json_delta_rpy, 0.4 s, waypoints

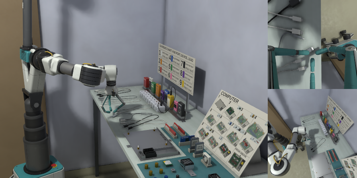R 385 -349 14, 0 0 -100, -61 79 0, 23, tips 0 -18 167, 16 9 167, -15 9 167. Base. Camera -619 -1906 796, 57 76 -31, 80 -60 1

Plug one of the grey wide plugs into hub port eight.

{"arm": {"position": {"x": -2.0, "y": 1.6, "z": 9.8}, "rotation": {"roll": 0.2, "pitch": 0.1, "yaw": 29.3}, "thumb": {"thumb_x": 0.0, "thumb_y": -0.6, "thumb_z": -0.3}, "index": {"index_x": 0.4, "index_y": 0.0, "index_z": 0.1}, "middle": {"middle_x": -0.3, "middle_y": 0.3, "middle_z": 0.2}}}
